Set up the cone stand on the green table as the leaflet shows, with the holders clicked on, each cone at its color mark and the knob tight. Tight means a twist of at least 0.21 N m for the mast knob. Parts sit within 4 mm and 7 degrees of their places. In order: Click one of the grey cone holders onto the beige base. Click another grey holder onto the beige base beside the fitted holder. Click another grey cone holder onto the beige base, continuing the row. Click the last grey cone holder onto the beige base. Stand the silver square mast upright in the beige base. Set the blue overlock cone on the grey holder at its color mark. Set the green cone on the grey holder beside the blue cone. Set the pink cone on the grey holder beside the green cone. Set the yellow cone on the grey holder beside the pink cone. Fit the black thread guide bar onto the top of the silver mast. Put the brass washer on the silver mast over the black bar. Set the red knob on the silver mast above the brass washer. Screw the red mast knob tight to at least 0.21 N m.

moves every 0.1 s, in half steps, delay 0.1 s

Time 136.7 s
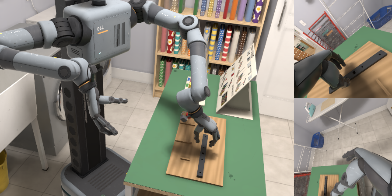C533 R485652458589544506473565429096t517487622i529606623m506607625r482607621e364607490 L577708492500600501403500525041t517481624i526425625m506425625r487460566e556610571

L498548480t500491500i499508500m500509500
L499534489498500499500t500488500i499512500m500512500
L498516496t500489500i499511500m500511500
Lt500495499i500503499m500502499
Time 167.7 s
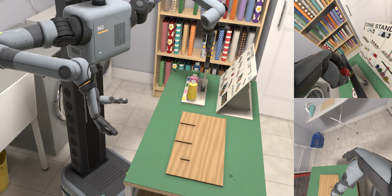C533 R485652458589544506473565429096t517487622i529606623m506607625r482607621e364606490 L596654625500600499476499403024t517473623i525433625m506433624r486457557e540580668

hold
Lt501487496i500506498m500507497
L500500500t501490498i500505499m500506498
hold
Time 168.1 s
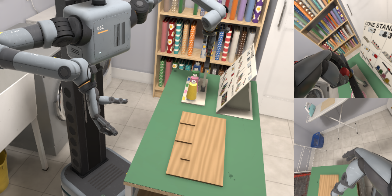C533 R485652458589544506473565429096t517487622i529606623m506607625r482607621e364606490 L597656625501600499477500403024t517473623i525433624m506433624r486457557e541581668

hold
Lt501489497
hold
hold
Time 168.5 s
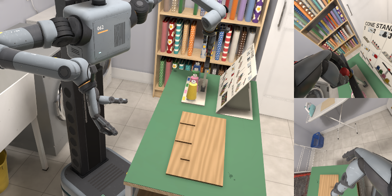C533 R485652458589544506473565429096t517487622i529606623m506607625r482607621e364606490 L597656625501600499477500403024t517473623i525433625m506433624r486457557e541581668

L500504500499500502500
L500508500498500503500
L500510500498500503500
L500512500
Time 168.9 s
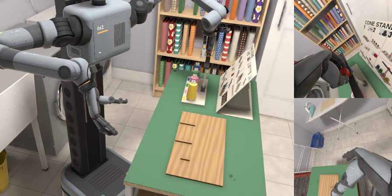C533 R485652458589544506473565429096t517487622i529606623m506607625r482607621e364606490 L597657625500600498477498403024t517473623i525433625m506433624r486457557e541581668

L499512502499500502500
L499510502
L500510500
L500500500t501488498
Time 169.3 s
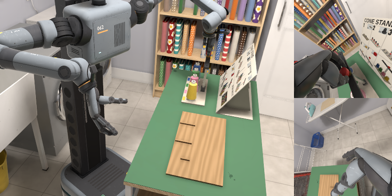C533 R485652458589544506473565429096t517487622i529606623m506607625r482607621e364606490 L597659625499600498477497403024t517473623i525433624m506433624r486457557e541581668

Lt501487497i500506499
L502500501
Lm500507498
hold
